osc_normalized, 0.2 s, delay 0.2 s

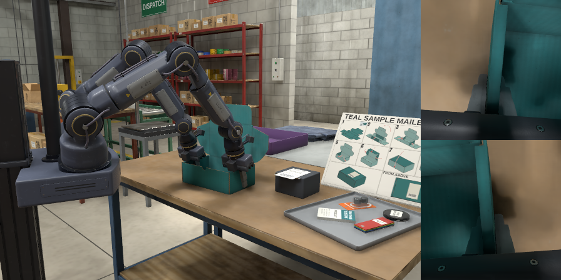R 607 -163 24, 28 13 -95, 45 -90 0, 9. L 502 48 24, 27 14 -95, 45 -89 0, 9. Base. Camera 22 -1326 443, 36 91 -19, 93 -37 -2

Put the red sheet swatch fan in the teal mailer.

[0.000, 0.000, 0.000, 0.000, 0.000, 0.000, 0.56, 0.000, 0.000, 0.000, 0.000, 0.000, 0.000, 0.56, 0.000, 0.000, 0.000]
